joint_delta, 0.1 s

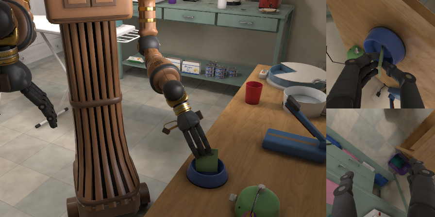R joints 52 0 61 0 -113 -90, 699 -237 1039, 0 0 -100, 0 100 0, 126, tips 0 -75 145, 23 74 147, 0 74 147, -23 74 147. L joints 1 -1 83 -21 -46 -8, 591 284 773, 63 24 -74, -76 37 -53, 5, tips 0 11 144, 23 -11 145, 0 -11 146, -23 -11 146. Torso joints 856. Camera 1396 -111 1403, -84 27 -47, 30 95 0

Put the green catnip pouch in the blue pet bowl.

R500500500500500500500 L491503518506493496512t500510500i500492501m500492501r500492500
